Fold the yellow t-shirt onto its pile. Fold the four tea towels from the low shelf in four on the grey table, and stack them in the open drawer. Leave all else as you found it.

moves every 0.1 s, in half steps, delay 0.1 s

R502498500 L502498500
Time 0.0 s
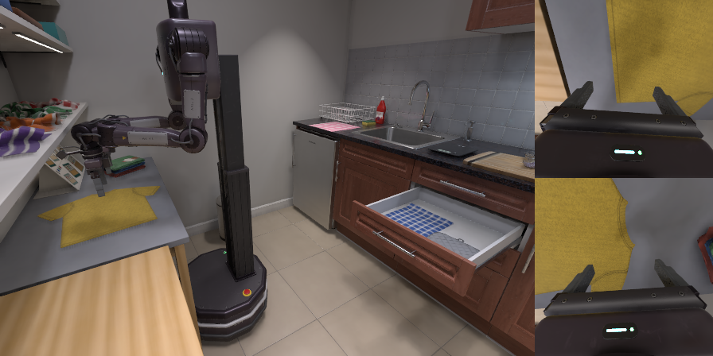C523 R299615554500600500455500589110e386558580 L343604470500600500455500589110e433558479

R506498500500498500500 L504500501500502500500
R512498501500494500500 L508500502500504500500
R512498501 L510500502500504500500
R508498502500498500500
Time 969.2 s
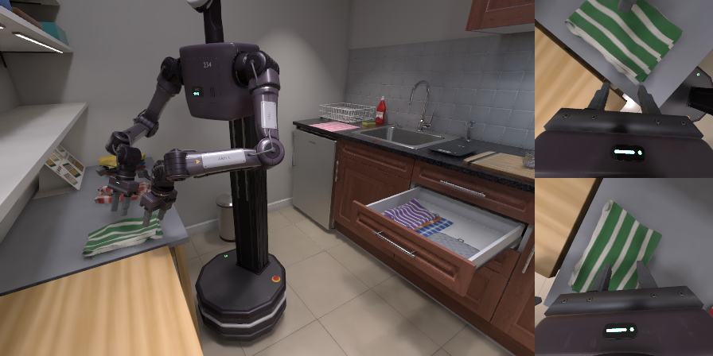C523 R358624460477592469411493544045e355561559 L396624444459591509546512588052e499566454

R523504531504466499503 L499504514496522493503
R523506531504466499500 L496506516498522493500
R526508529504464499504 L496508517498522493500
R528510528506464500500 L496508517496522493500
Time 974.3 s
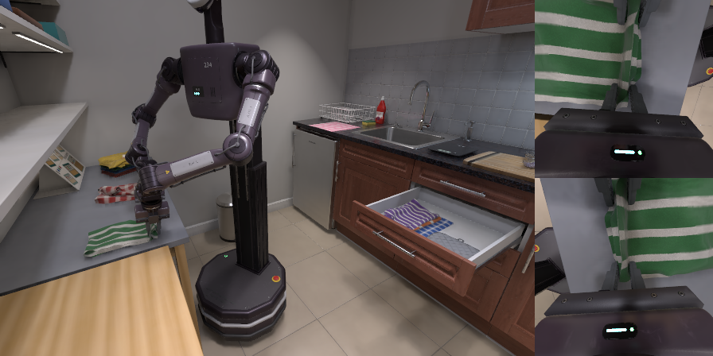C523 R377645480501596471412487454020e349554570 L388645456481597513588511546022e475562452

R492502498496502507500 L496502499496500507500
R494502499499500506494 L496502499496500507494
L495502497499498506500
R494504499500500502493 L495502497499498504493
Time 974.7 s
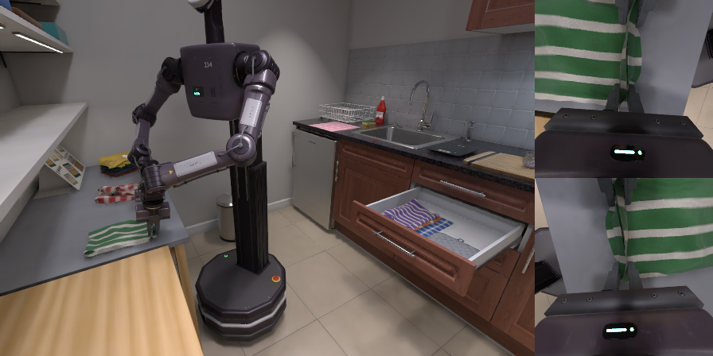C523 R376645480498595469413483454014e349553570 L388645456477597511588516545014e478562452

R492504498 L493504496
R492504498500502500494 L495504497500500502495
R492504498500502500494 L493504496500500502495
R492504500500500502494
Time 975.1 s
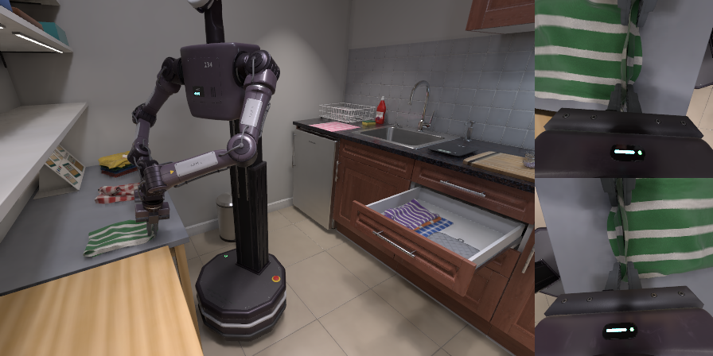C523 R375645479498595469413483454012e349553570 L387644455475596510587517546006e478562451

hold
L498506501
R496504501
L498506501500500500490
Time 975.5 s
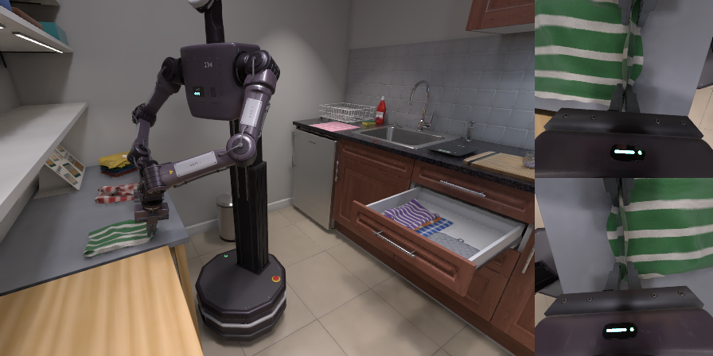C523 R375645479497595469413483454012e349553570 L386645455475596510587517546005e478562451

hold
hold
hold
R496498501 L498498501
R494490500 L498490500
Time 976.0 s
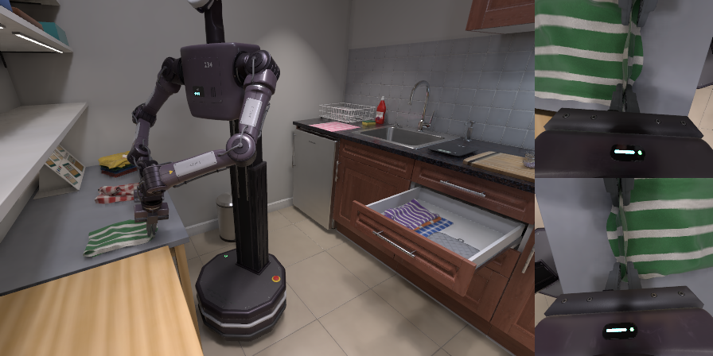C523 R375645479497595469413483454011e349553570 L386645455476596510587517546004e478562451

R496478501500502500500 L498480500500502500500
R500470502 L500470500500504500500
R501468502500502500500 L502466500
R500468500 L502466500500502500500
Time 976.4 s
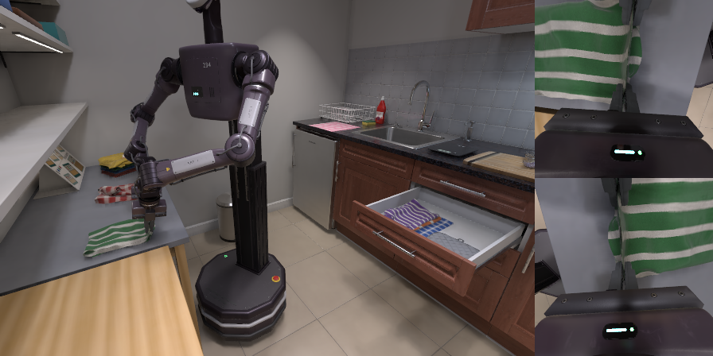C523 R373640479497595469412483455004e348552571 L385640454476596511588517544004e478562451

R500468500502502500500 L500468498500502500500
R500470500502504500500 L500470498500502500500
R500476498 L500474500500502500500
R500482500 L502482500
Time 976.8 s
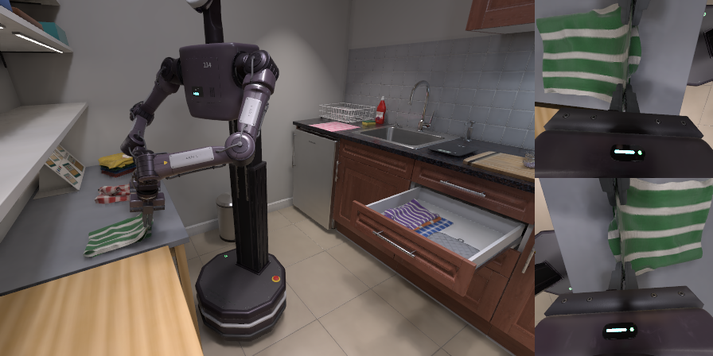C523 R373633479496595469411483457004e347551571 L385633454476596511589517543004e477561449

R502490500 L502490500
R502496500
hold
hold
R504506501 L504506501
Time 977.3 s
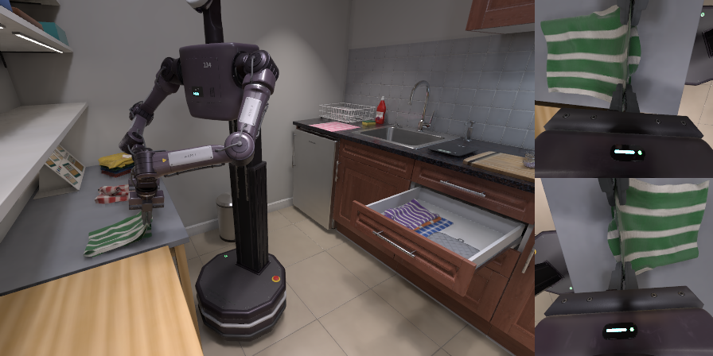C523 R373631478496595469411483457004e346551571 L385632454476596511589517543004e477560449

R504514501 L504514501
R503520503500498498500 L504520501500500498500
R503524503 L504522501502498499500
R504526501500498498500 L504524501500498498500
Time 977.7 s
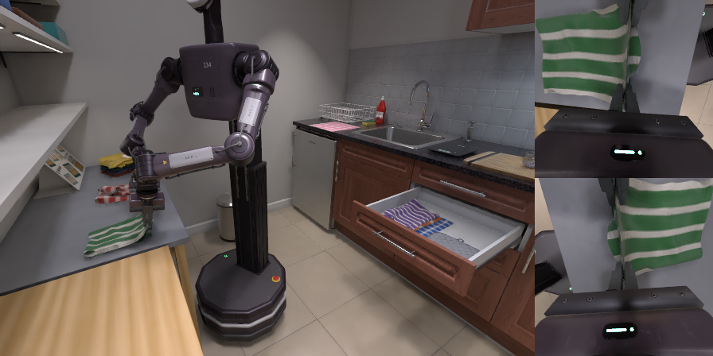C523 R373634479497595470411484456004e347551571 L385635454477597511589516543004e477561449

R504524501 L504526501500498498500
R503524503500498498500 L504524501
R503524503 L504524501500498498500
R504520501500498500500 L504520501
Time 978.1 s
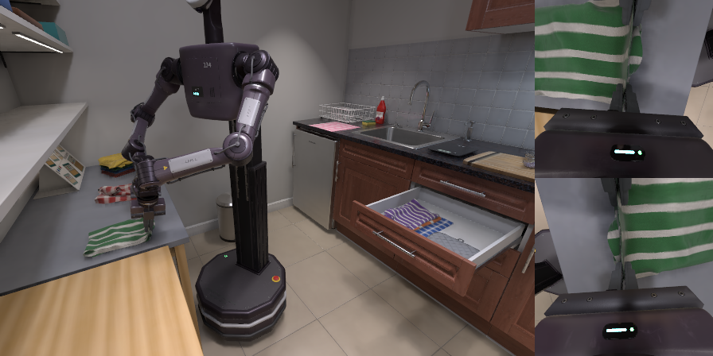C523 R373640479499595470412485455004e348552570 L385640454478597512588515545004e476561451

R504514501500498498510 L502512500500498498510
R505508503504498493500 L506510501504498493500
R507508506509500488524 L508508502507500487524
R509506506510500486500 L511504505507500487500
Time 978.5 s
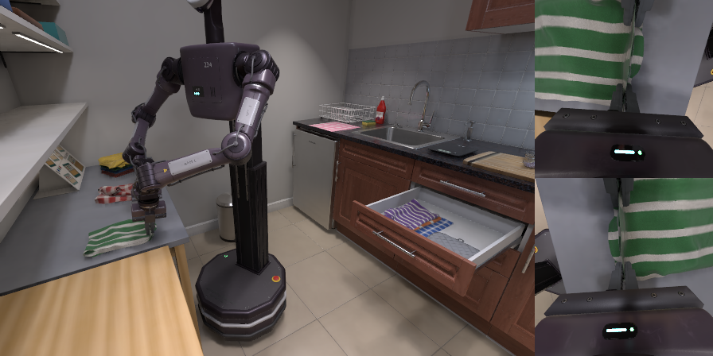C523 R374643479502596471412488454004e349553569 L386643455481597513588511546004e473561452

R512504509507500487537 L513496507507500487534
R516498508505500489500 L516494510505500489500
R518496509504500493528 L518496511504500493519
R516496508 L518498509
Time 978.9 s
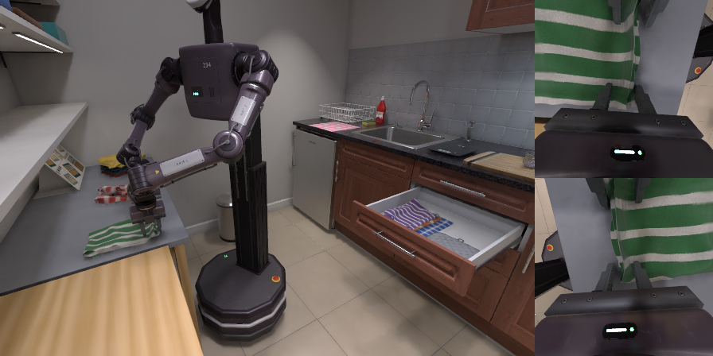C523 R376644480512596476412499453041e349554568 L388644456490598518588500547042e468559452

R517498506500500500504 L515498506500500500504
R511500505500500502500 L511500505497500503500
R507500504499500506500 L510500502497500505500
hold
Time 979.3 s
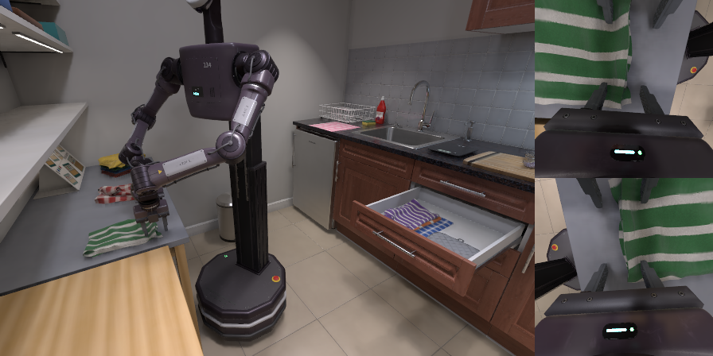C523 R379644482512597477412500453059e350555568 L391644457491598518589500547059e471560452

hold
L501500502
hold
hold
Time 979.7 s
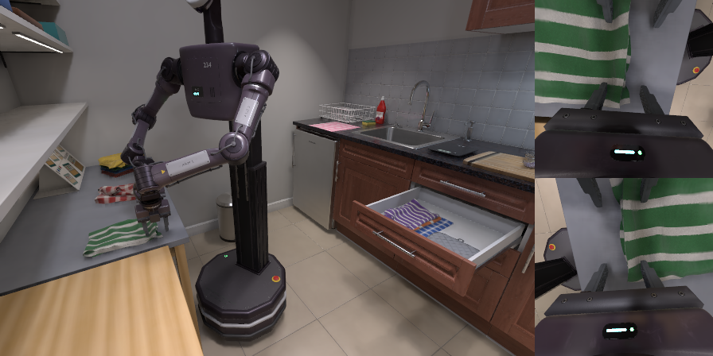C523 R379644482511597476412498453059e350555569 L391644457489598517588502547059e472561452

hold
R500496500496500509495 L502496500496500507500
R498494500492500516490 L502494499492500515500
R499494498489500520500 L502494499492500516500
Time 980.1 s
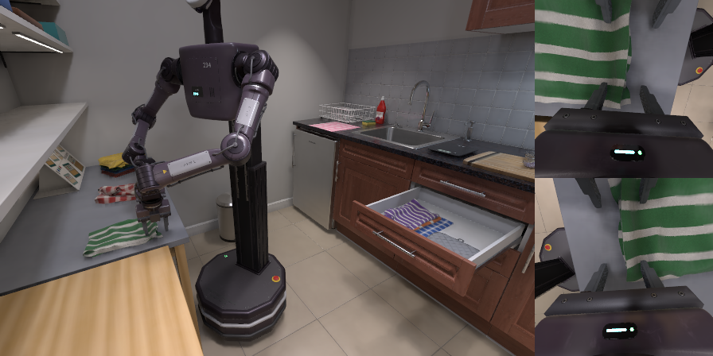C523 R379644482506596474412493453059e350554569 L391644457486598515588506546059e474561452

R497494497489500518500 L502492500494500515508
R491496496496500509510 L494494499498500510500
R487500495500500500509 L489500495500500502506
R489506493501500494500 L489508495501500496500
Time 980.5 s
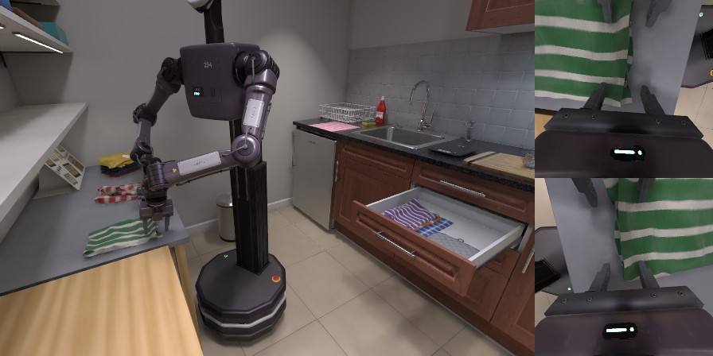C523 R377643481497595469413483454049e349553572 L390643457477597512587515546067e481563451

R495510497504500493500 L497512497503500495500
R502508499503500495500 L502508499503500495500
R502504500503500497494 L502506499501500496492
R500504500500500498500 L500504498
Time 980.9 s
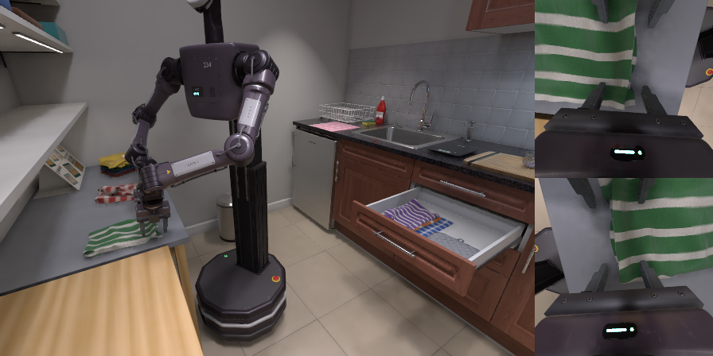C523 R376644480502596472412488453052e349554570 L389644457482597514588510546060e477562452

R497502497500500502495 L493502494497500503494
R495502497499500504500 L491502494497500505500
R495502497497502505495 L493502494499498506493
R493502494497502505500 L495502497499500506500
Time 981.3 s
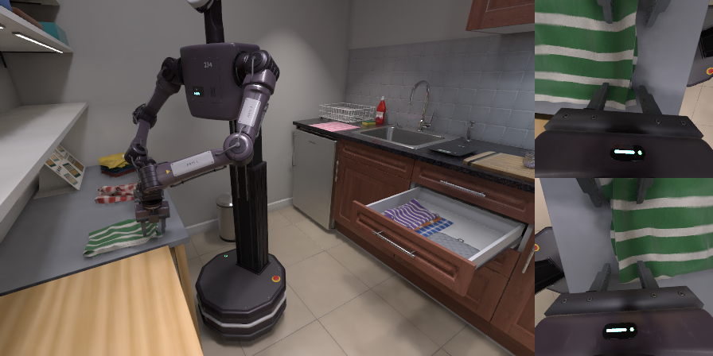C523 R376644480501596471412487453042e349554570 L389645456481597513588511546047e476562452

R497502497497500505494 L495502497497500505493
R495502497497500505500 L493502496496500507500
R494502499497500505495 L495502497496500507494
R492502498496500507500 L497504497496500507500
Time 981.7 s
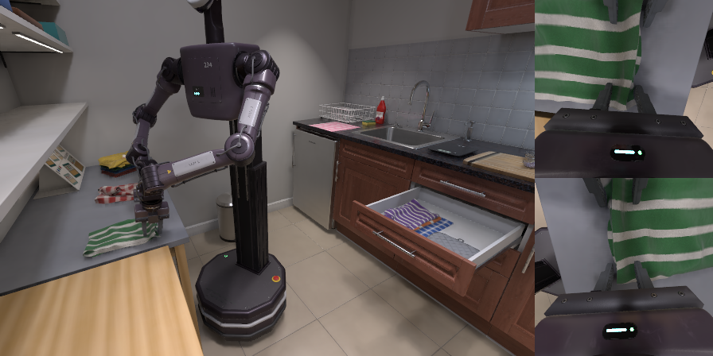C523 R375644479499595470413484454032e349554570 L387644455478597512588514545036e477562452

R496502499496500509494 L495502497496498507493
R495504497 L493504496496498509500
R495504497499502506500 L494502499496500509500
L492504498498500508500
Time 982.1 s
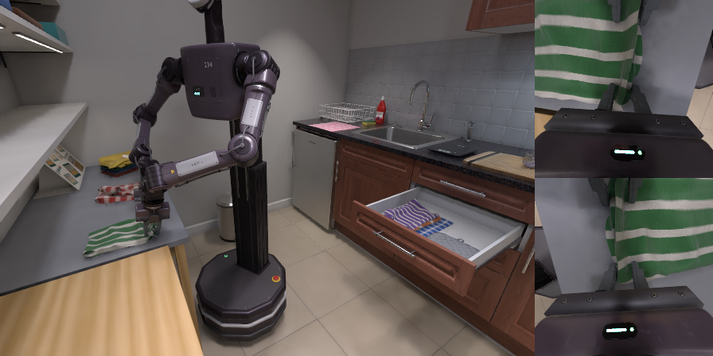C523 R374644479495594468414479454027e349553571 L387644455474596509587519546030e479563451

R495504497
R495504497498500501500 L496504499
hold
hold
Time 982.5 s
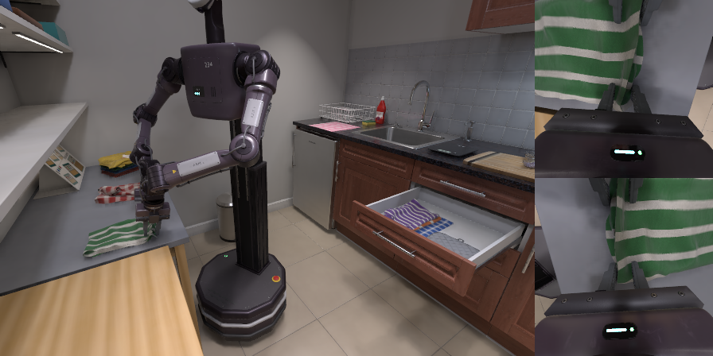C523 R374644479494594467414479454027e349553571 L386644455473596509587521545030e480563451

R493504496500500502494 L494506499499500504493
R491506494500500502489 L492506498499500504490
R489506493 L491506496499500504490
R487506493497502503483 L489508495499500504490
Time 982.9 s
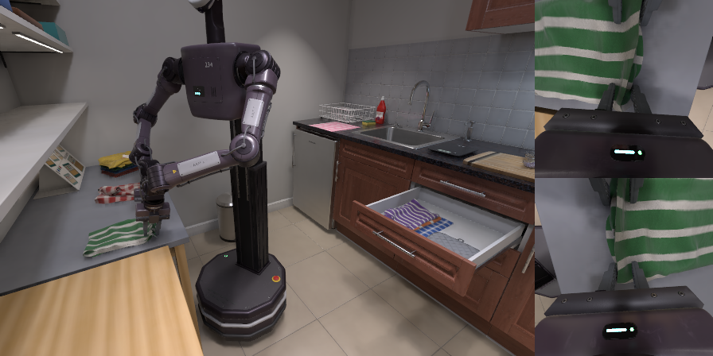C523 R374644479494595468414479454027e349554571 L386644455472596509587521545031e480563451

R485506492 L487508495499498504490
R487504493498502501493 L490508498500500502490
R493504496 L489508495499500504490
R494506499 L487508495499498504490
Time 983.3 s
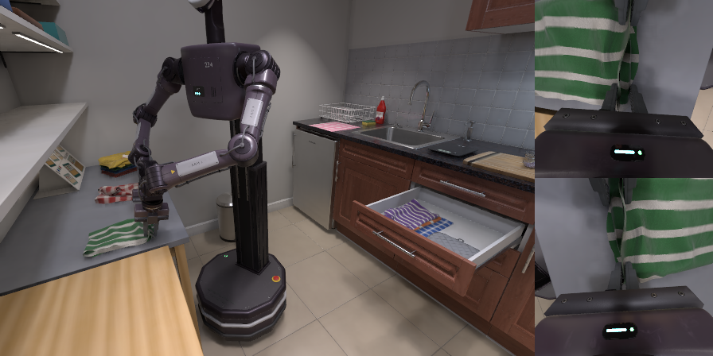C523 R372645478493594467414478455006e349554570 L385644454473596509587521545022e479562451

R492506498 L485510494
R491506496 L491510496498500501494
R492508498500500502490 L494508499500500502493
R494508499500500502500 L494508499500500502493
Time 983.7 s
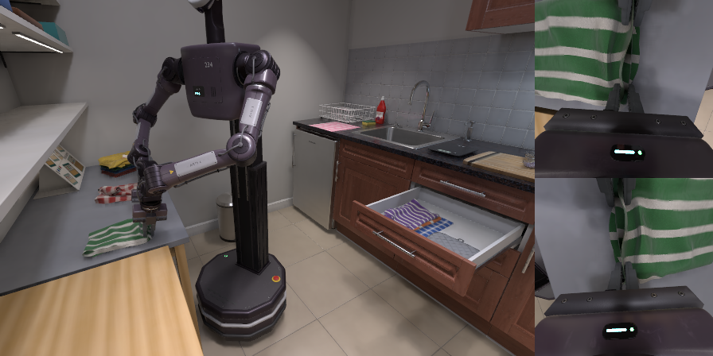C523 R372644478493594467414478455004e349554570 L384645454472596508587521545014e478562451

hold
hold
hold
hold
hold
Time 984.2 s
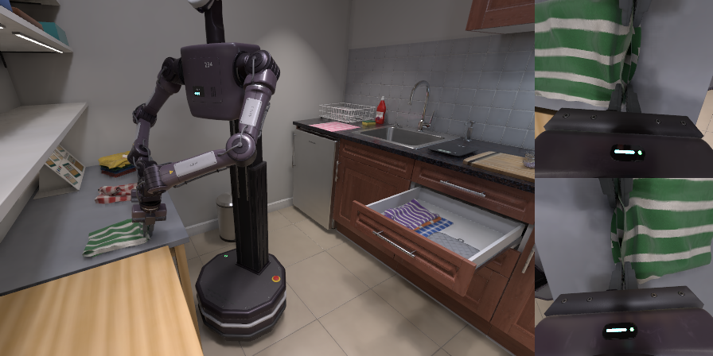C523 R371644477493594466414477455003e349554570 L383645453471595508586522545007e477562451

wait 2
R497500503 L499500498
R498492501 L499490498
R498482501500502498500 L498478500500502500500
R498470501 L502468500
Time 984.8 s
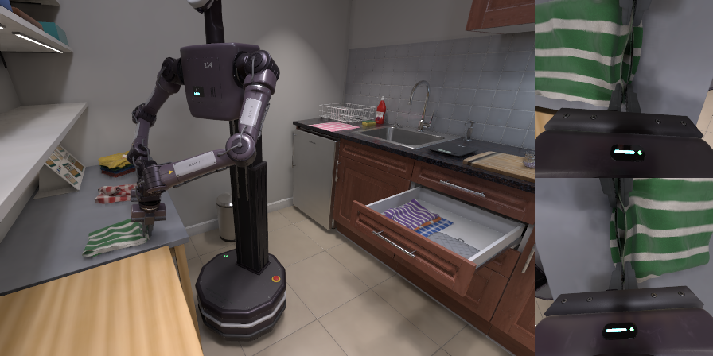C523 R371644477493594467414477455003e349553570 L383644453471595508586522545007e478562451

R501464502e490488498 L504464501
R503464503502500500500 L502462499500502500500
R500466502502502499500 L500464498500502498500
R498468500 L500468498
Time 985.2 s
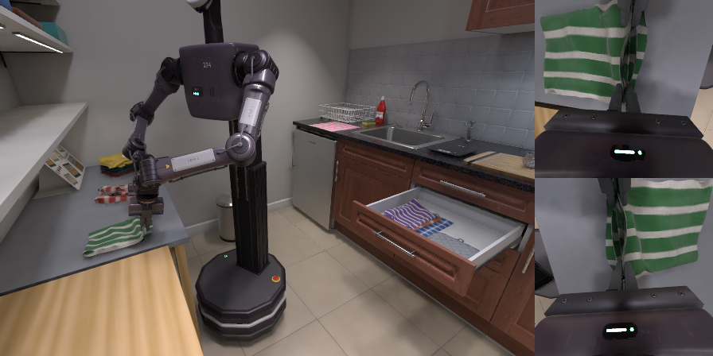C523 R370636477493594467413478456003e347551571 L382637453472595509587522544007e478561450

R500472500 L500472498
R500480500 L502480500
R502490500 L504490501500502500500
hold
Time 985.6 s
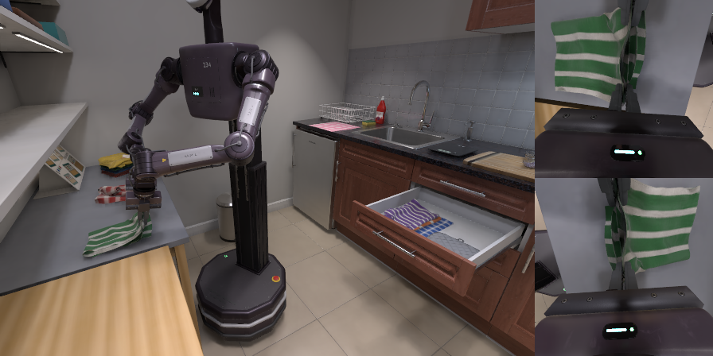C523 R370631477494594468413479456003e346550571 L382631453473596509587521544007e477560449

L502498499
hold
L502500500
R503506503 L504506501
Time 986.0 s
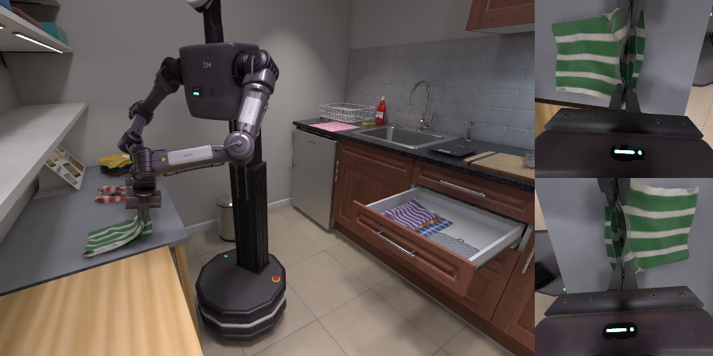C523 R370630477494594468413479456003e346550571 L382630453473596509588521543007e477560449

R505514503 L508514502500498500500
R509520504 L510522502
R511524505500498500500 L509526504
R509526504 L509526504500498500500
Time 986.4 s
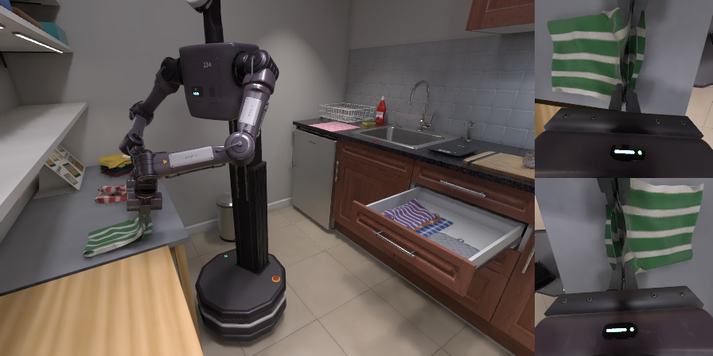C523 R370633477494594468413479456003e346550571 L382634453473596509587521544007e478560449

R509526504 L510526502
R509526504 L510526502
R509526504500498500500 L510524502
R509520504 L508520502500498500500
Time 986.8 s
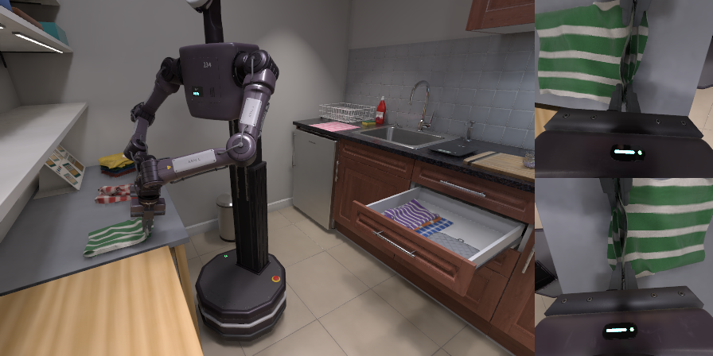C523 R372639478494594468413479455003e348552571 L384640454473596509587521545007e479562450

R507514506500500500511 L508514502500498500508
R509506506503500495500 L509506504503500495500
R511500507507500489525 L513502505505500487522
R513500507507500487500 L513498505505500487500
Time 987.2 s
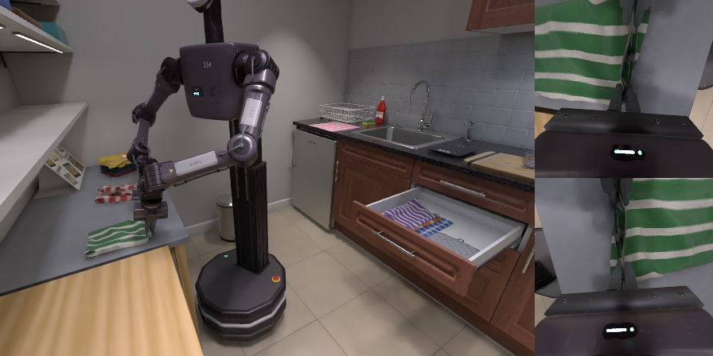C523 R374643479496595468413481454003e349553571 L385643455474596510587519545007e478562451

R515500508505500489537 L515498508504500491526
R517498506504500493500 L516498508504500493500
R518498509504500493519 L516498508504500493510
R515498506503500495500 L515498508503500495500
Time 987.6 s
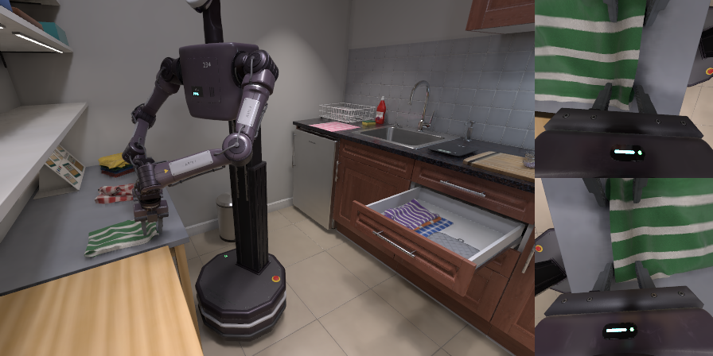C523 R376643480504596473412491454042e349554570 L388643456482597514588510546043e475561452

R511498505503500497500 L511498507503500497500
R508498502500500498500 L507498504
hold
R502494500 L504492501
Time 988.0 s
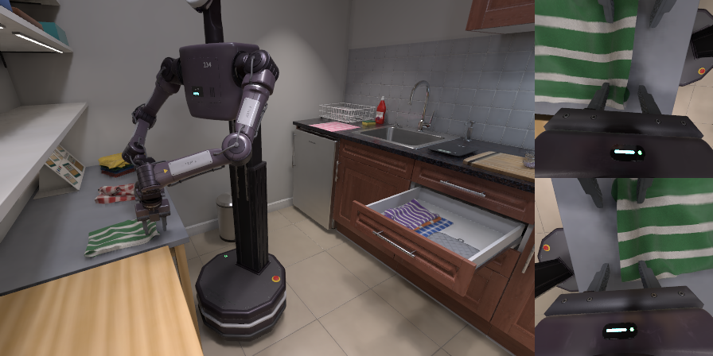C523 R378643481507596474411494454052e349554570 L390643457485598516588506546052e475561452

R498484500498498501500 L504484501500498502500
R496476499495496503500 L502476500499496504500
R496470499495496503500 L502468500500496506500
R495462497495494503500 L502462500500496506500
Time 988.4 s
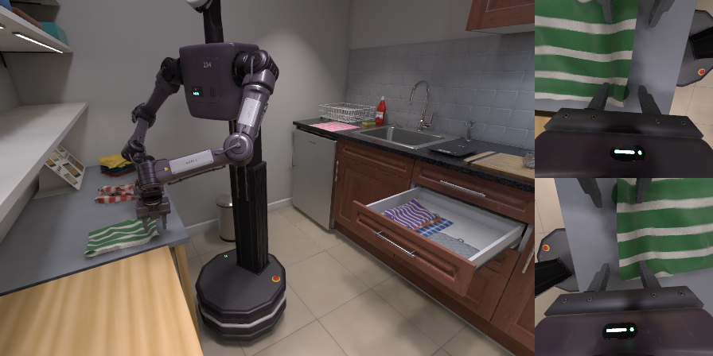C523 R378640481507596473412493453052e348553571 L390640457484597515588507548052e476562451

R493458494493494504500 L502460500500496508500e516506500
R495464495493494504500 L502464500502494509500
R499474498493492504500 L504474499502492509500
R500482494491488502500 L504484499502490509500
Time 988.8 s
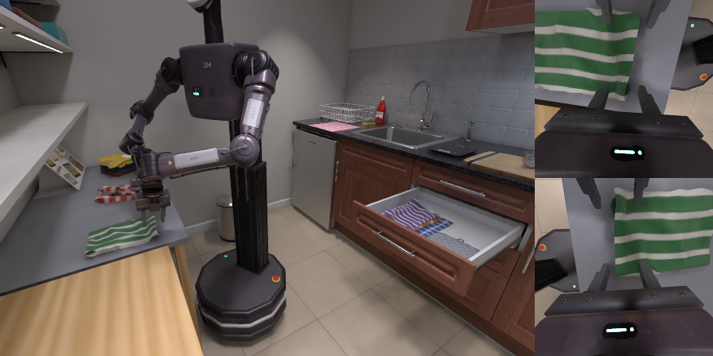C523 R376632480506595468415488449052e346549573 L390632457477596515585512551052e481563451

R504490493492486498500 L507490496504488509500
R507494487495484497500 L511492490506488508500
R509494480495484497500 L516496485504488507500
R515494475493484496500 L519496482504488507500
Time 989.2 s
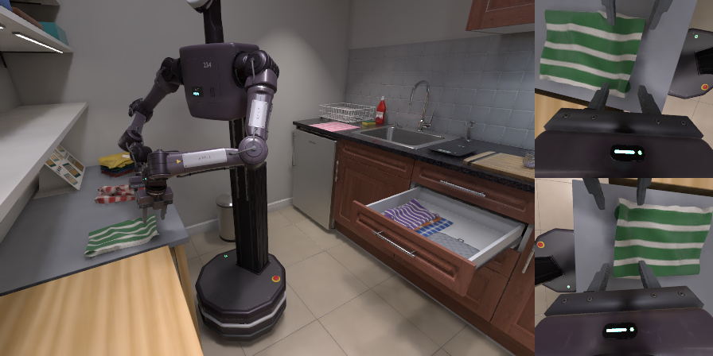C523 R376629478510593464420486441052e345547574 L391629456470594515580516558052e487564451

R518494471492484498500 L524494479504486507500
R519496468494484499500 L527494476504486509500
R520496464495486497500 L530496472504488509500
R523494458493486496500 L533496467504488507500
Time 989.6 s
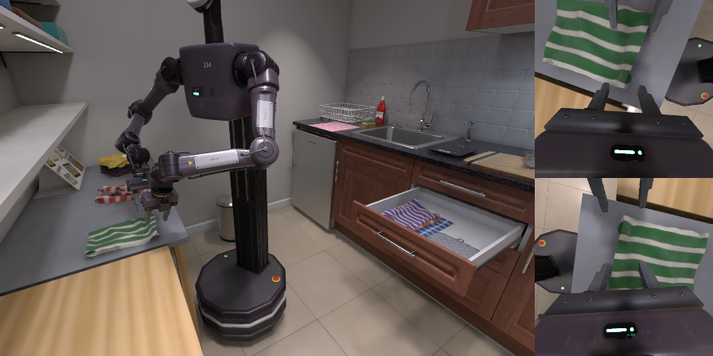C523 R379628472517591461428484432052e345549570 L396628451463592515572518567052e497565452

R524494453492484498503 L534496463506488508503
R525496449492484498500 L538496462506488508500
R528496447495484497500 L541496459504486507500
R530496448495486497500 L541498459504488507500
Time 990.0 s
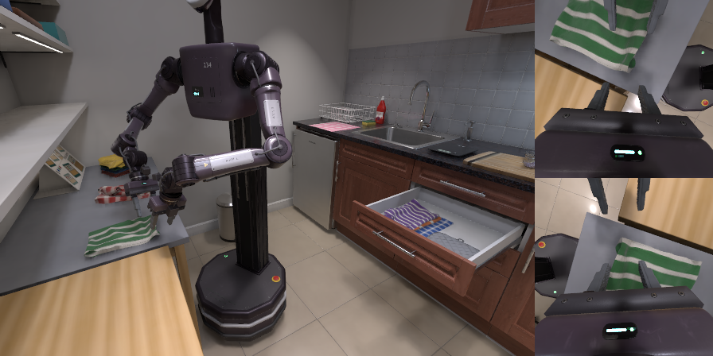C523 R384628461524588459436482425052e347553562 L403628443456589515564520574053e507564452

R528496447492486498500 L541498461504488507500
R524498454494488499500 L536496466502490507500
R522498462496490499500 L530498470501492504500
R517498473496494499500 L522498479501494502500
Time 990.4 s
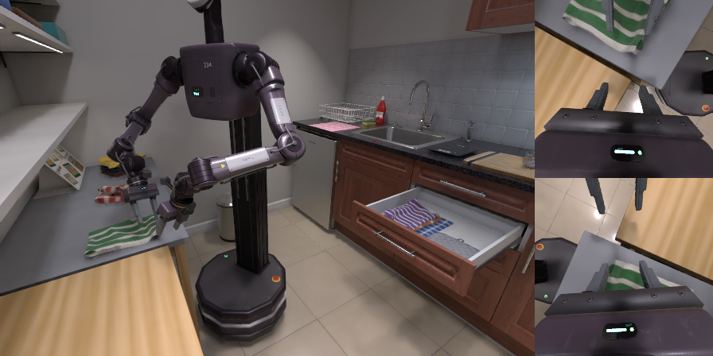C523 R390627449530586458444480420055e350557551 L412627434450586513556521580055e517562452

R509498482498496500500 L516498487501496502500
R504498493 L508500494
hold
hold
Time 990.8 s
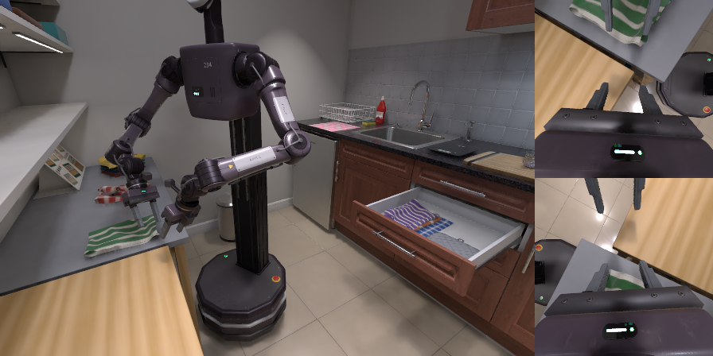C523 R393627445532585458447479418055e351558546 L416627430448585512553521582055e520560452

hold
L501498502
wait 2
R499500504
hold
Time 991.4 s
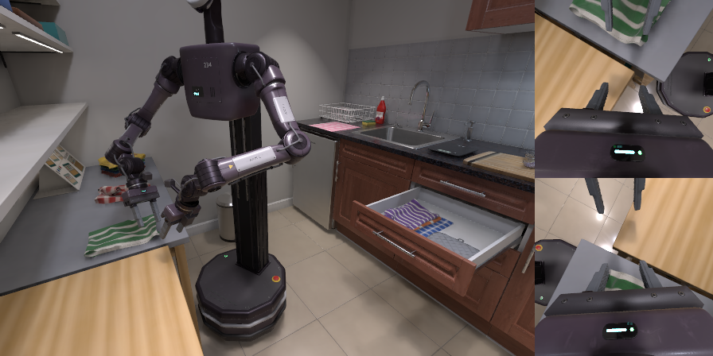C523 R393627445532585458447479418055e351558547 L416627430448585512553521582055e520560452

R500498502
hold
hold
B501501497
B504502487
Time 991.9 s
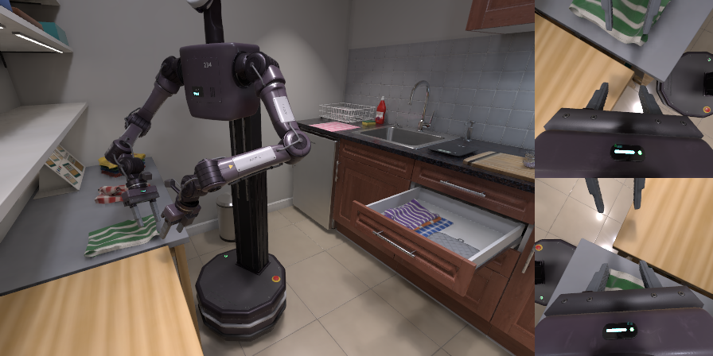C523 R393627445532585458447479418055e351558547 L416627430448585512553521582055e520560452

B508504472
B512506458
B516508447
B519509439
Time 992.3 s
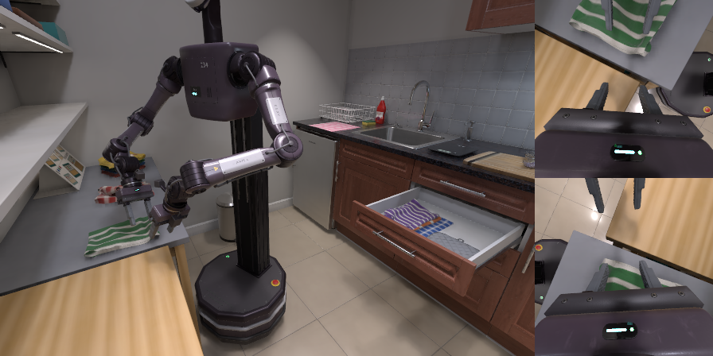C523 R383627448527585455439479423055e352558551 L405627430450585517561521576055e513560444

B521510433
R501498502498500500500 B521510430
B521510429
R501498504 B520510432
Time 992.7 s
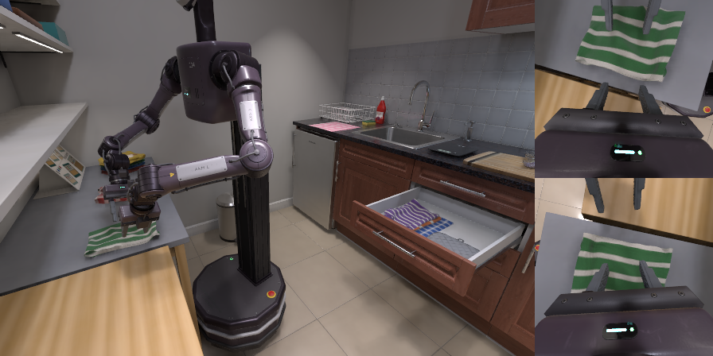C523 R364627455518585450424479438055e355558563 L382627434455585527576521562055e491560425

B519509438
B516507448
B512506459
B508504472
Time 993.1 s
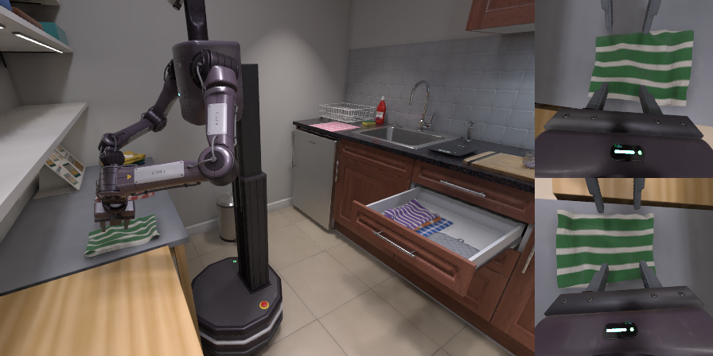C523 R349627464508585447414479453055e360558574 L362627441460585535586521547055e467560412

R503498503500500500500 B504502485
hold
hold
hold
